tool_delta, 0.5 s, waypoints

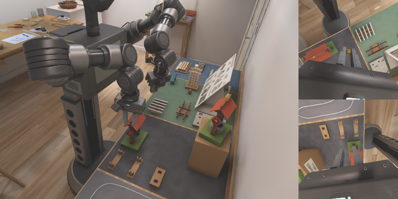R -43 572 605, 0 100 0, -95 0 30, 26. L 57 566 841, -16 94 30, 89 0 46, 15. Base. Camera 823, 4 60 80, 100 -6 0

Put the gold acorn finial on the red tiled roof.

R500500500500500500500 L501500500500500500494 B500500349
